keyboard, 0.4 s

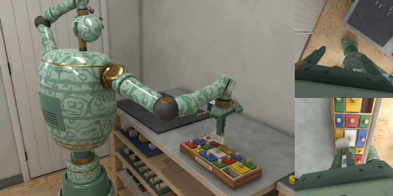R 316 541 1049, 0 100 0, -71 0 -71, 14. L -364 195 1622, 6 100 7, 78 0 -63, 110. Base. Camera 680, 0 34 94, 100 1 0

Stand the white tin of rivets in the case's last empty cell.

R> d7 f1 s108 e9 x14
